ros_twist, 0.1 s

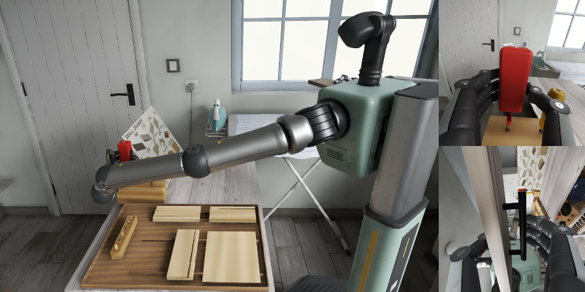R 374 -345 359, 25 97 -1, 0 -1 -100, 47, tips 0 -34 144, 23 31 146, 0 31 146, -23 31 146. L 637 611 199, 78 -62 1, -62 -78 0, 35, tips 0 28 144, 23 -25 147, 0 -25 147, -23 -26 146. Base. Camera -410 935 725, 73 -54 -42, -60 -80 -2

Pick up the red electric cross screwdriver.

right_twist: {linear: {x: 0.000, y: 0.000, z: 0.000}, angular: {x: 0.00, y: 0.00, z: 0.00}}
right_gripper: {position: 0.033}
right_thumb: {thumb_x: 0.000, thumb_y: 0.000, thumb_z: 0.000}
right_index: {index_x: 0.000, index_y: 0.000, index_z: 0.000}
right_middle: {middle_x: 0.000, middle_y: 0.000, middle_z: 0.000}
right_ring: {ring_x: 0.000, ring_y: 0.000, ring_z: 0.000}
left_twist: {linear: {x: -0.009, y: 0.010, z: 0.122}, angular: {x: 0.00, y: 0.00, z: 0.00}}
left_gripper: {position: 0.020}
left_thumb: {thumb_x: 0.000, thumb_y: 0.000, thumb_z: 0.000}
left_index: {index_x: 0.000, index_y: 0.000, index_z: 0.000}
left_middle: {middle_x: 0.000, middle_y: 0.000, middle_z: 0.000}
left_ring: {ring_x: 0.000, ring_y: 0.000, ring_z: 0.000}
cmd_vel: {linear: {x: 0.000, y: 0.000}, angular: {z: 0.00}}
